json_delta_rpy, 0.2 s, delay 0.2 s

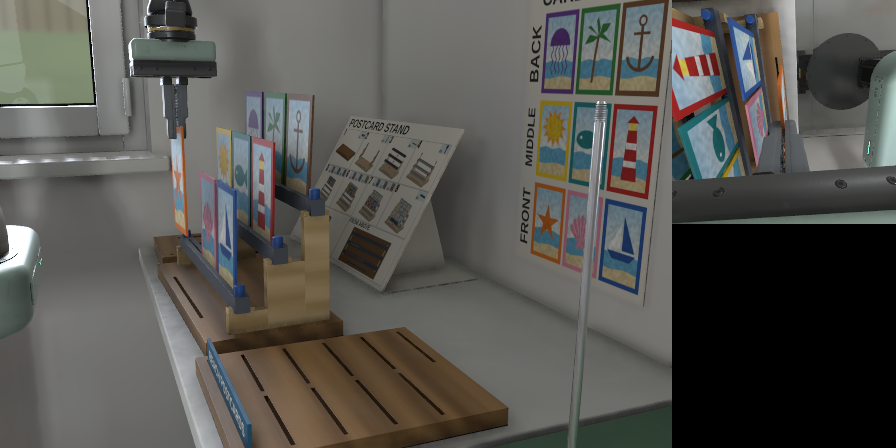R 343 -37 276, -1 -7 -100, -100 -3 1, 2. Base. Camera 226 -974 348, 35 91 -22, 93 -35 0

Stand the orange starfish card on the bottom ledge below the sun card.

{"arm": {"position": {"x": 11.3, "y": 45.7, "z": -8.7}, "rotation": {"roll": -0.3, "pitch": 0.0, "yaw": 0.4}, "grip": 0.00}}
